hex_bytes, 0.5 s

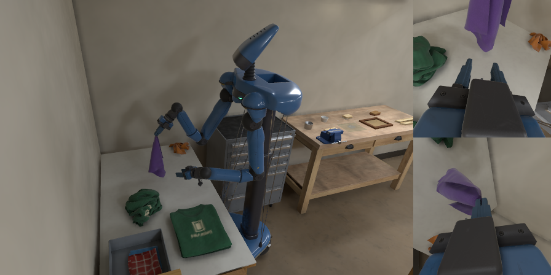R -309 832 1572, -61 78 -16, -76 -63 -19, 2. L -141 1048 1434, -73 41 55, 60 0 80, 45. Base. Camera 1206, 1 48 88, 100 -3 0

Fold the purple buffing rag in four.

8588037FE80571C924F728E58489AFA728BE72285B800800800
